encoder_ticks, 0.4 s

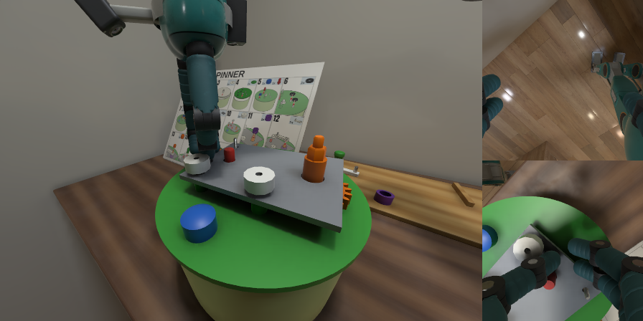R joints 94 40 -64 109 93 -97 87, 380 -26 154, 0 0 -100, 100 4 0, 9, tips 0 -11 144, 12 13 146, -12 17 147. L joints 90 128 -56 127 -56 101 -63, 233 419 302, 1 0 -100, -1 -100 0, 112, tips 0 65 146, 12 -64 147, -12 -64 147. Torso joints 478. Base. Head -14 24. Camera 198 -23 216, 89 -22 -41, -24 -97 0
3112,2498,1320,3290,3110,944,3034,9,0,-11,144,12,13,146,-12,17,147,3074,3499,1416,3489,1413,3196,1328,112,0,65,146,12,-64,147,-12,-64,147,478,0,0,2048,1889,2322

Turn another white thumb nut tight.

3111,2498,1316,3298,3107,952,3335,17,0,-21,148,12,14,146,-12,11,146,3076,3502,1419,3491,1415,3197,1329,112,0,66,146,12,-64,147,-12,-65,147,477,0,0,2048,1889,2322
